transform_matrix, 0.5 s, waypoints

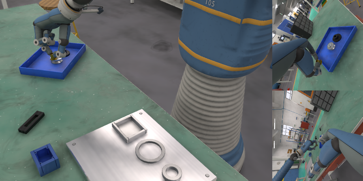R 487 -447 256, 36 93 4, 85 -31 -43, 154, tips 26 -17 196, 37 167 198, 7 168 200, -22 168 194. L 824 -230 86, 33 12 -93, -39 92 -2, 5, tips 29 -53 176, 32 -95 179, 11 -72 102, -19 -69 90. Camera 1078 784 628, -45 -67 -59, -83 56 1
right matrix: 0.387 0.848 0.362 0.487 -0.185 -0.313 0.931 -0.447 0.903 -0.427 0.036 0.256; gripper: 0.154; thumb: 0.026 -0.017 0.196; index: 0.037 0.167 0.198; middle: 0.007 0.168 0.200; ring: -0.022 0.168 0.194
left matrix: -0.858 -0.391 0.334 0.824 -0.371 0.920 0.124 -0.230 -0.355 -0.018 -0.935 0.086; gripper: 0.005; thumb: 0.029 -0.053 0.176; index: 0.032 -0.095 0.179; middle: 0.011 -0.072 0.102; ring: -0.019 -0.069 0.090

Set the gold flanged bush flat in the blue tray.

right matrix: 0.386 0.848 0.362 0.487 -0.185 -0.313 0.932 -0.446 0.904 -0.427 0.036 0.256
left matrix: -0.853 -0.384 0.355 0.836 -0.372 0.922 0.105 -0.311 -0.367 -0.042 -0.929 0.021; gripper: 0.000; thumb: 0.030 -0.057 0.174; index: 0.033 -0.091 0.177; ring: -0.019 -0.069 0.091
